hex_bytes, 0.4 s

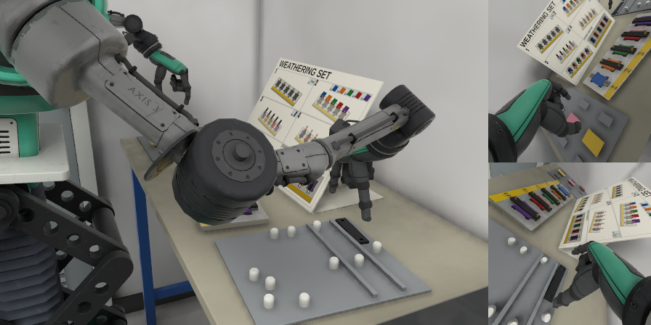R 196 346 718, 0 100 1, -32 -1 95, 72, tips 15 -12 123, 15 105 124, 7 44 74, -10 40 66, -21 39 59. L -194 258 1177, 0 100 0, -99 0 10, 35, tips 15 -12 124, 15 -81 126, 7 -43 74, -10 -40 66, -21 -39 60. Base. Camera 413, 0 35 94, 100 0 0

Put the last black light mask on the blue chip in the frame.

7D27A98E080080080041C800800800800800800800800800800800800800800800800800800800800800A1B800800800800800800800800800800800800800800800800800800
